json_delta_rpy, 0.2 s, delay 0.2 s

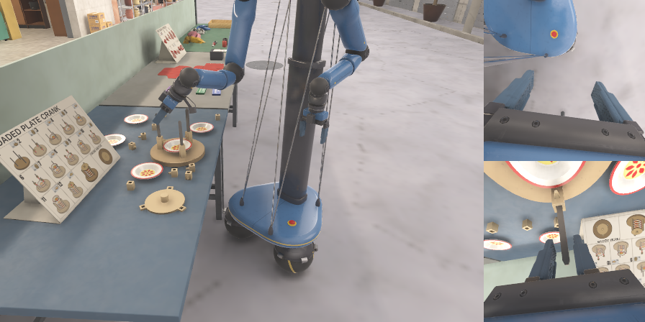R 591 -229 158, 40 -48 -78, 77 63 0, 31. L 115 216 62, 0 0 -100, 0 100 0, 94. Base. Camera 1274 859 681, -64 -58 -50, -68 73 1

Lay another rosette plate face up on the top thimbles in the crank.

{"right": {"position": {"x": 2.4, "y": -41.0, "z": 16.3}, "rotation": {"roll": 8.2, "pitch": -8.4, "yaw": -0.9}, "grip": 0.75}}
